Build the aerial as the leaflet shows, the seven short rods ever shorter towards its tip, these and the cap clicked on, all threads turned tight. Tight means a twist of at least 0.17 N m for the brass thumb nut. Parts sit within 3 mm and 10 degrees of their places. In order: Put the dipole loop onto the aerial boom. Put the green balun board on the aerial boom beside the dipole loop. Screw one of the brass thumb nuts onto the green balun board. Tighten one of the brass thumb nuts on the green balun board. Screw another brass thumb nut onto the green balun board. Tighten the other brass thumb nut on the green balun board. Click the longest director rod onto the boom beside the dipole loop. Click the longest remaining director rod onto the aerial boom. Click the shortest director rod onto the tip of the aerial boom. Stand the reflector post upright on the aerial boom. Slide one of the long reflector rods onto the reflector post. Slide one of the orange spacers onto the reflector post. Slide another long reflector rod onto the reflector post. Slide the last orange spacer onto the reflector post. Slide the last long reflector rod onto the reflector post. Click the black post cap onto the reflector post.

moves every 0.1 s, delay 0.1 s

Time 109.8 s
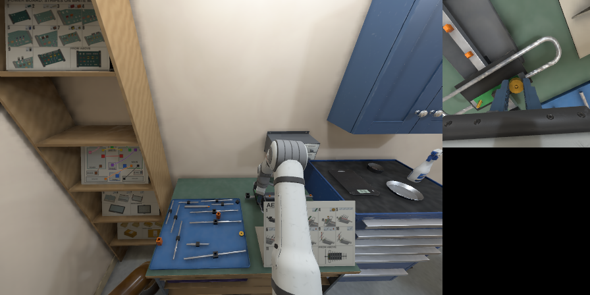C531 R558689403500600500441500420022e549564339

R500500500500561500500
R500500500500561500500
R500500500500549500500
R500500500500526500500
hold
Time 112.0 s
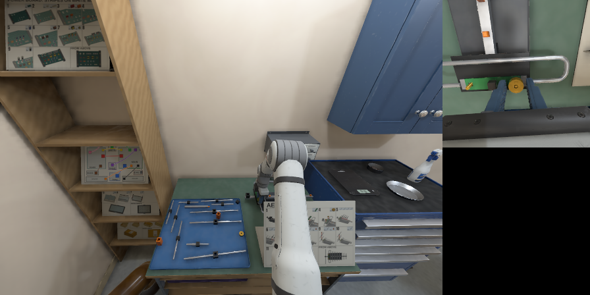C531 R558689403500600500528500404032e549564339

R500500500500440500500
R500500500500440500500
R500500500500439500500
R500500500500439500500
R500500499500439500500
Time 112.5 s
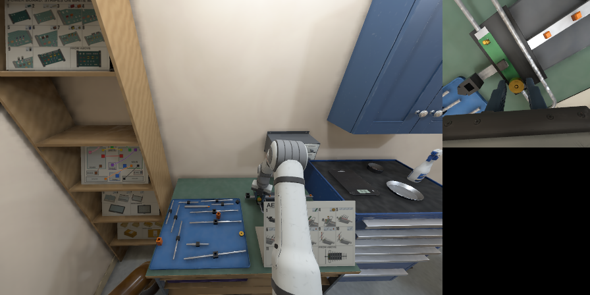C531 R558689403500600500594500467032e549564339

R500499500500440500500
R500499500500440500500
R500500500500440500500
R500500499501439500500
R500500500501439500500
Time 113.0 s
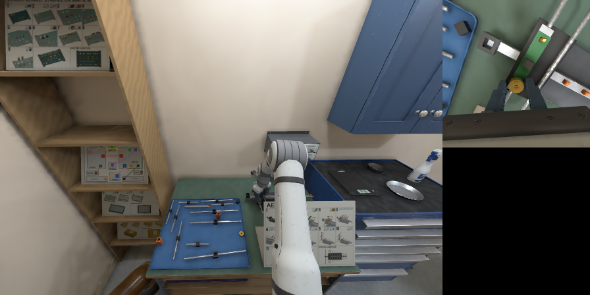C531 R558689403500600500568501573032e549564339

R500499500500440500500
R500500500500440499500
R500500500500440500500
R500500499501439500500
R501500500501439500500
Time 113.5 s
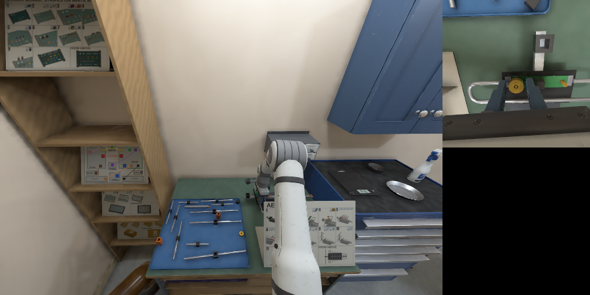C531 R558689403500600500480500598032e549564339

R500500500500452500500
R500499500500475500500
hold
hold
hold
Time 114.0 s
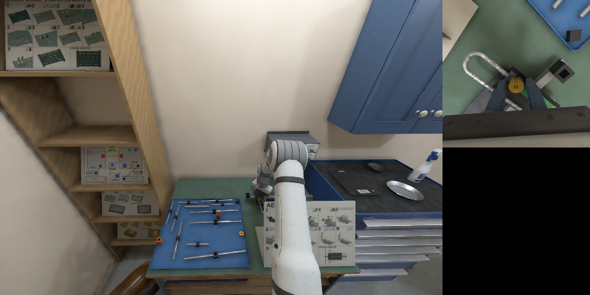C531 R558689403500600500425500566032e549564339

R500500500500500500488
hold
hold
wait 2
R500500500500500500496
R500500500500504500500
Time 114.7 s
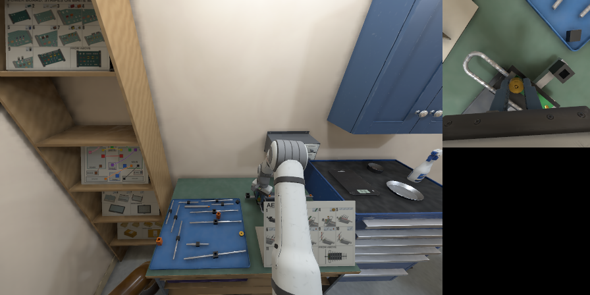C531 R558689403500600500425500566023e549564339

R500500500500524500500
R500500500500545500500
R500500500500557500500
R500500500500560500500
R500500500500561500500
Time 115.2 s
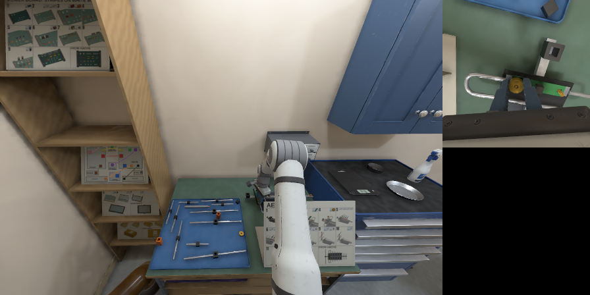C531 R558689403500600500477500597023e549564339

R500500500500561500500
R500500500500561500500
R500500500500560501500
R500500500500560501500
R500500499500561501500
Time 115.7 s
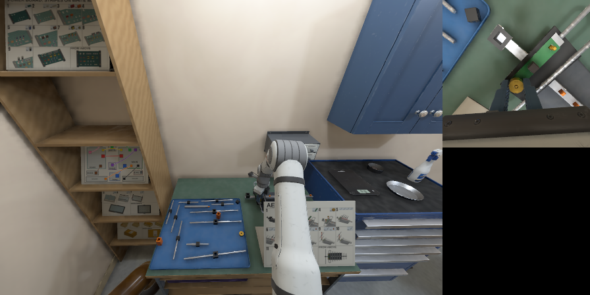C531 R558689403500600500573500568023e549564339

R500500499499561500500
R500500499499561501500
R500500499499560501500
R500500499500560500500
R500500499500561500500
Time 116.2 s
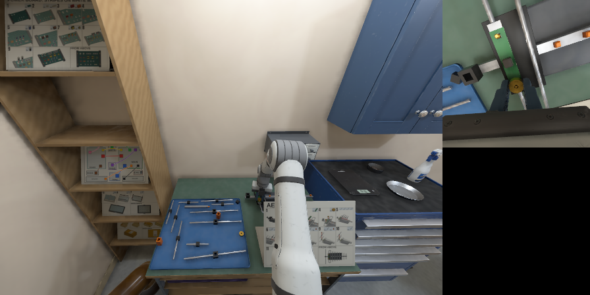C531 R558689403500600500595500470023e549564339

R500500499500561500500
R500500499500561501500
R500500500500560501500
R500500500500560501500
R500500500500561500500
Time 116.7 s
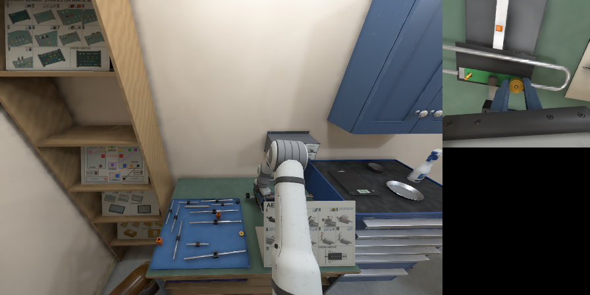C531 R558689403500600500510500400023e549564339

R500500500500561500500
R500500500500561500500
R500500500500560500500
R500500500500560500500
R500500500500560501500
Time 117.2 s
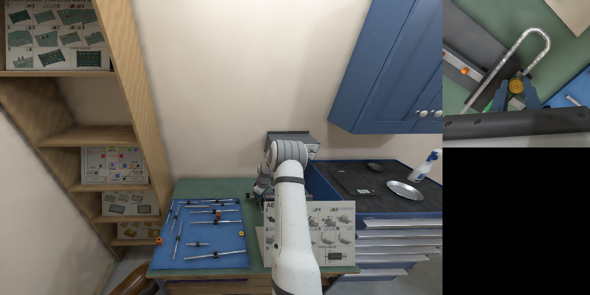C531 R558689403500600500418500443023e549564339

R500500500500557501500
R500500500500538500500
hold
hold
R500500500500500500500
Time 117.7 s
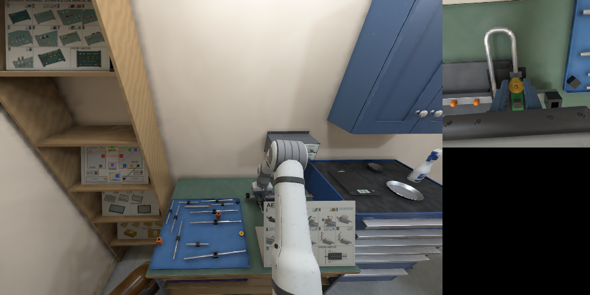C531 R558689403500600500400500494023e549564339

hold
hold
R500500500500500500510
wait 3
R500500500500487500500
R500500500500465500500
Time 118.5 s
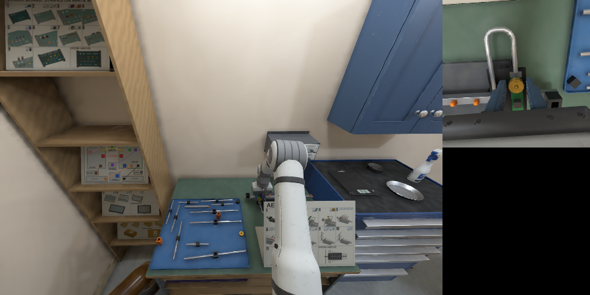C531 R558689403500600500400500493033e549564339

R500500500500447500500
R500499500500441500500
R500499499500440500500
R500500500500439500500
R500500500500439500500
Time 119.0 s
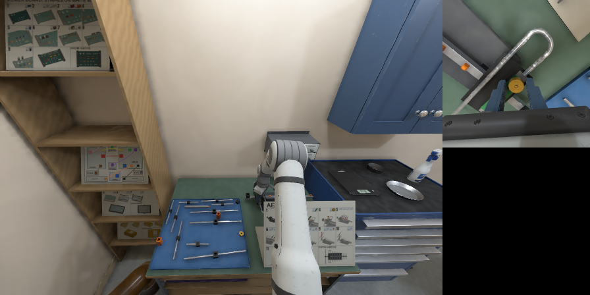C531 R558689403500600500446500416033e549564339

R500500500500439500500
R500499499500440500500
R500500499500440500500
R500500500500440500500
R500500500500439500500
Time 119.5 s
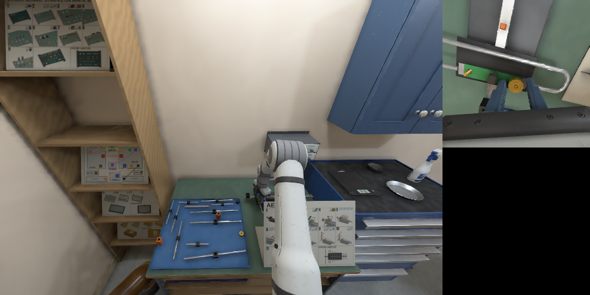C531 R558689403500600500547500412033e549564339

R500499500500439500500
R500499500500440500500
R500500500500440500500
R500500500500440500500
R500500500500439500500
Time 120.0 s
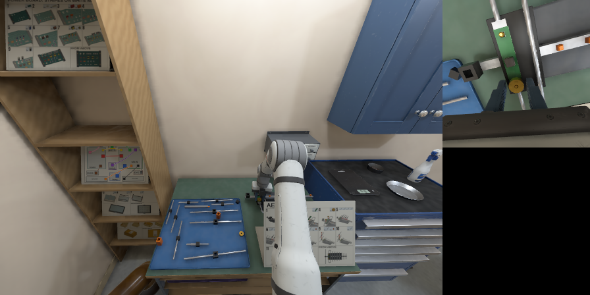C531 R558689403500600500600500508033e549564339

R500500500500439500500
R500500500500439500500
R500500499500440500500
R500499499501440500500
R500499500501440500500
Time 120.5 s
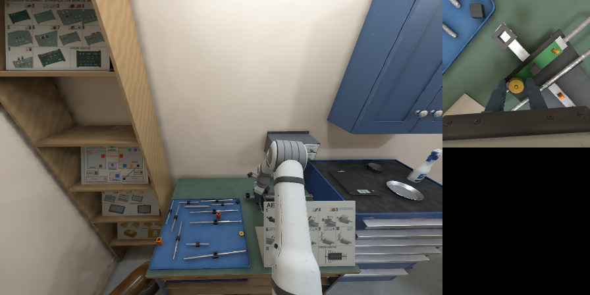C531 R558689403500600500551500586033e549564339

R500500500500440500500
R500500500500439500500
R500500500500439500500
R500499500500440500500
R500500500500452500500
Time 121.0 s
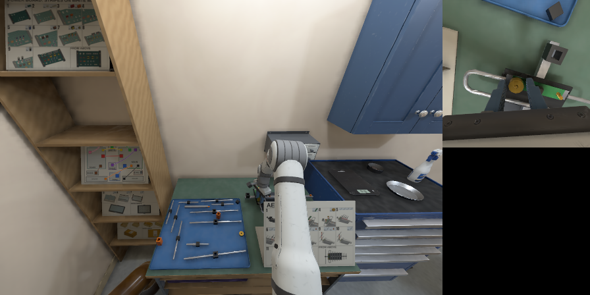C531 R558689403500600500441500581033e549564339

R500500500500474500500
hold
hold
hold
R500500499501501500487
hold
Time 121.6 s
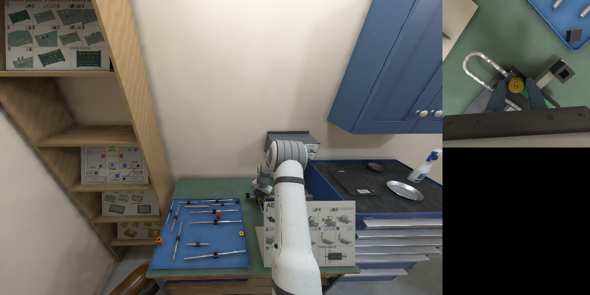C531 R558689403500600500425500566033e549564339

R500500500500500500500
hold
R501499500500512500500
R501499500500535500496
R501499500500553500500
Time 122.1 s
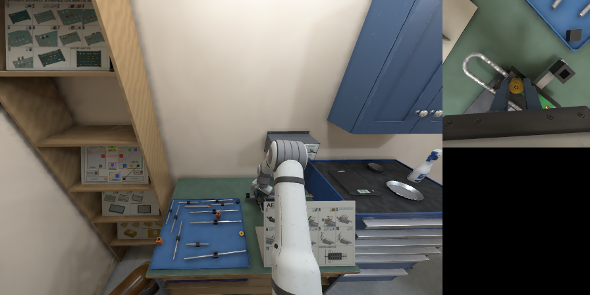C531 R558689403500600500433500574023e549564339

R501499500500560500500
R501499500500561500500
R501499500500561500500
R501499500500561500500
R501499500500561500500
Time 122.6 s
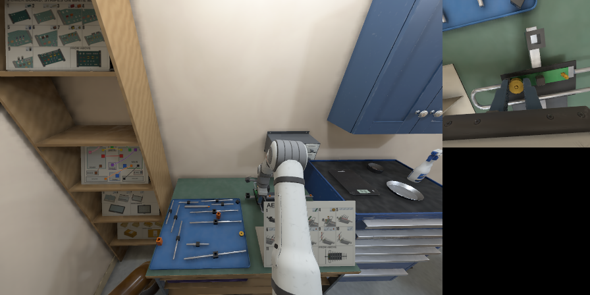C531 R558689403500600500529500596023e549564339

R501500499500561500500
R501500499500561500500
R500500499500561501500
R500500499500561501500
R500500499499561501500
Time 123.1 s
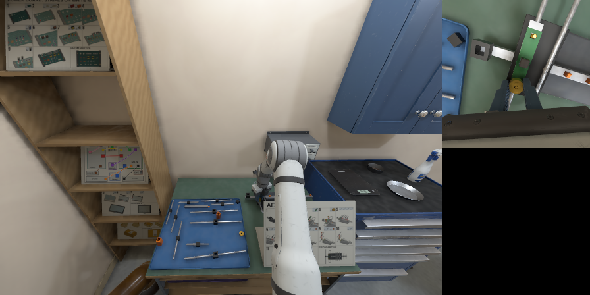C531 R558689403500600501595499532023e549564339

R500500499499560501500
R500500499499560501500
R500500499500561500500
R500500499500561500500
R499500499500560500500
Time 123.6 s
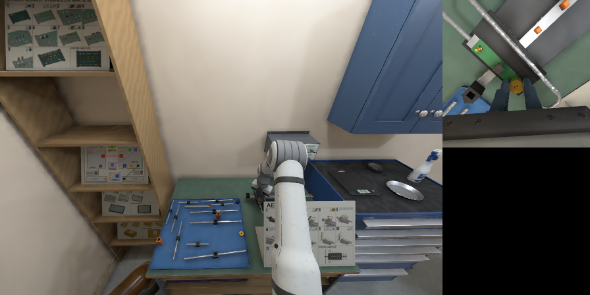C531 R558689403500600500574500433023e549564339

R499500499500560501500
R499500499500561501500
R499500500500561500500
R499500500500560500500
R499500500500560500500
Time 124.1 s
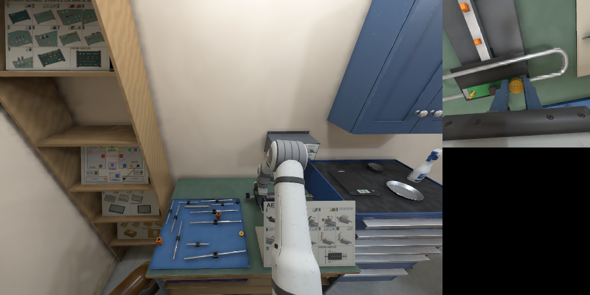C531 R558689403500600500478500403023e549564339

R499500500500561501500
R499500500500561501500
R499500500500561500500
R500500500500548500500
R500500500500525500500
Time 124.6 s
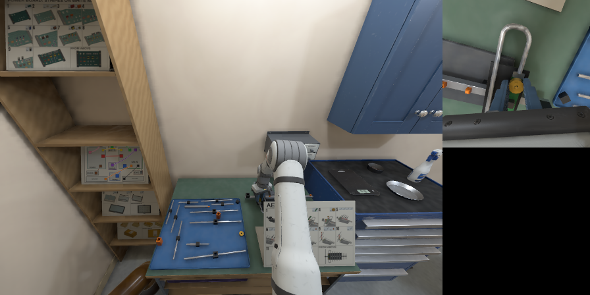C531 R558689403500600500402500481023e549564339

hold
hold
R500500500500500500510
hold
hold
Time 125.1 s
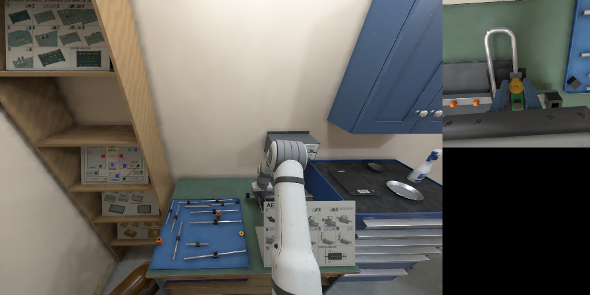C531 R558689403500600500400500493030e549564339

hold
R500499500500496500500
R500499500500476500500
R500499500500454500500
R500500500500442500500
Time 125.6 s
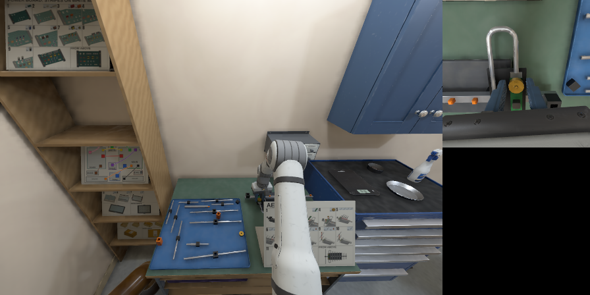C531 R558689403500600500404500473033e549564339

R500500500500439500500
R500500500500439500500
R500500500500439500500
R500499500500439500500
R500499500500439500500
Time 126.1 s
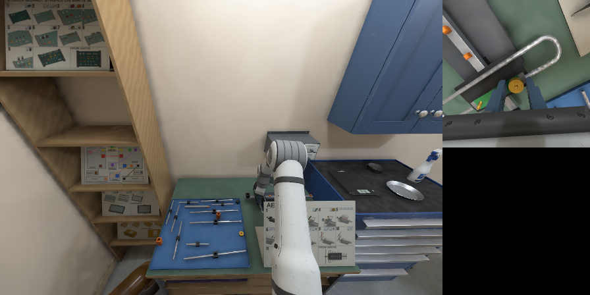C531 R558689403500600500477500403033e549564339

R500499500500439500500
R500500499500439500500
R500500500500438500500
R500500500500438500500
R500500500500439500500
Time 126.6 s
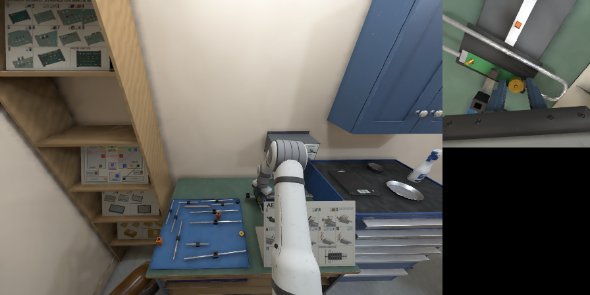C531 R558689403500600500575500433033e549564339

R500500499500439500500
R500500500500439500500
R500500500500439500500
R500500500500439500500
R500499499500438500500
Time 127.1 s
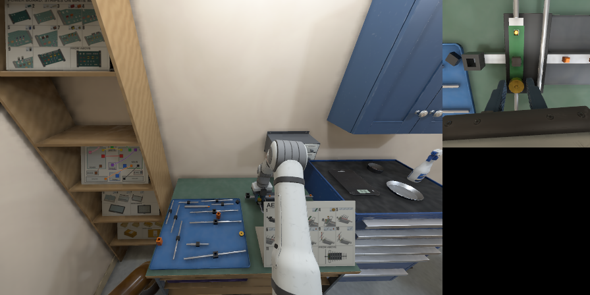C531 R558689403500600500594500533033e549565339

R500499500500438500500
R500500500501439500500
R500500500501439500500
R500500499500443500500
R500499500500462499500
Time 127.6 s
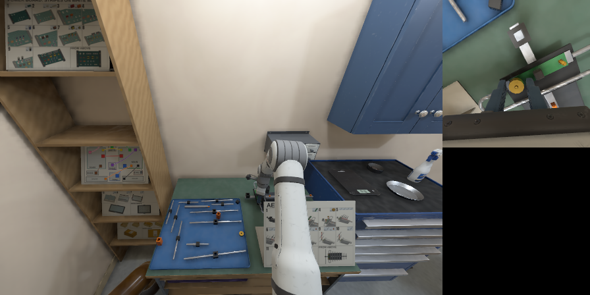C531 R558689403500600500516500599033e549564339

R500500500
hold
hold
hold
R500500500500500500467
hold
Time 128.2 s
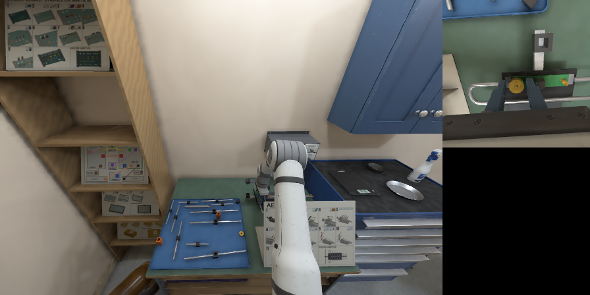C531 R558689403500600500493500600033e549564339

hold
hold
hold
hold
R500499500500513500500
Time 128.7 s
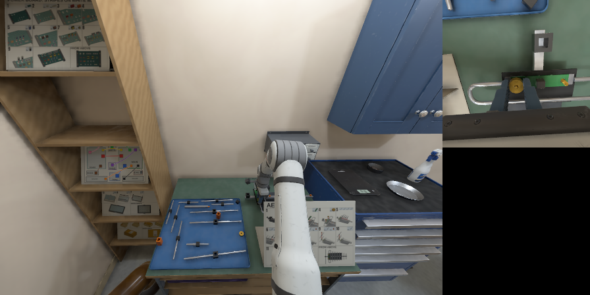C531 R558689403500600500493500600022e549564339

R500500500500535500500
R500500500500553501500
R500500500500559501500
R500500500500560500500
R500500500500560500500
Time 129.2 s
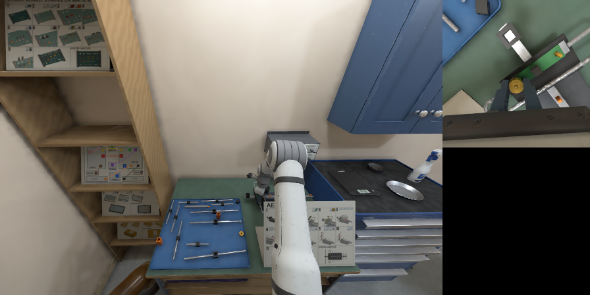C531 R558689403500600500569500572022e549564339

R500500500500560500500
R500500500500560500500
R500500499500561501500
R500500499500561501500
R500500499500560501500
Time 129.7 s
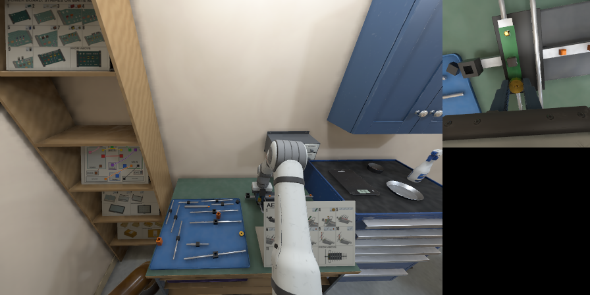C531 R558689403500600500597500475022e549564339

R500500499500560501500
R500500500500561501500
R500500500500561501500
R500500500500560501500
R500500500500560501500
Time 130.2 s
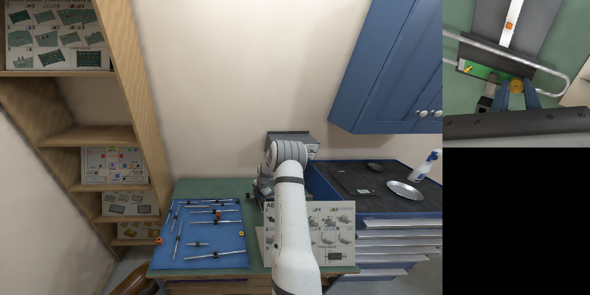C531 R558689403500600500527500404022e549564339

R500500500500561501500
R500500500500561500500
R500500500500548500500
R500500500500526500500
hold
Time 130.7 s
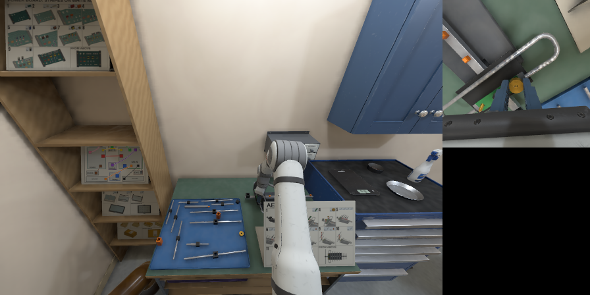C531 R558689403500600500447500415022e549565339

hold
hold
R500500500500501500510
R500500500500501500509
hold
hold
